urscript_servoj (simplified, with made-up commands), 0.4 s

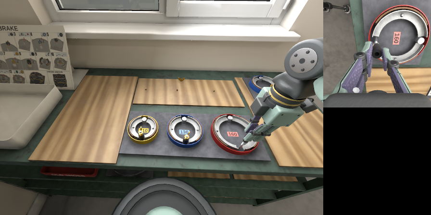R joints 112 105 -67 123 115 -100 -73, 474 -264 122, 0 0 -100, 100 -1 0, 18. Torso joints 565. Base. Camera 235 3 493, 67 3 -74, 4 -100 0
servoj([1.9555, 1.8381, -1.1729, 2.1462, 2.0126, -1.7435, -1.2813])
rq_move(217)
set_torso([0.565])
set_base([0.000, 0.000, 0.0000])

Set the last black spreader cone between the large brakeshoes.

servoj([1.9644, 1.8282, -1.1748, 2.1530, 2.0096, -1.7385, -1.2888])
rq_move(254)
set_base([0.000, 0.000, -0.0001])
